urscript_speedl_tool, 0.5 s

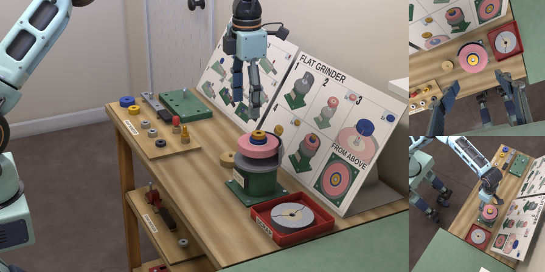R 88 544 1206, 0 100 1, 32 1 -95, 89. Base. Camera 798, -1 46 89, 100 2 0

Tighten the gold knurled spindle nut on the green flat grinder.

speedl(in_tool([-0.113, 0.013, -0.015, 0.00, -0.01, 0.00]), a=5)
rq_move(70)
set_base([0.000, 0.000, 0.000])
